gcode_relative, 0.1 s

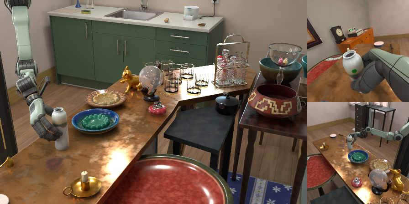R 140 -782 86, 66 -40 -64, -51 -86 1, 49, tips 19 23 149, 27 89 150, 6 92 149, -16 87 146. Camera 4 -2088 806, 35 83 -43, 92 -38 1

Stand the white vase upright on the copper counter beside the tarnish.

G91 G1 X0.2 Y0.0 Z-1.3 A0.0 B0.0 C0.0 S34.4
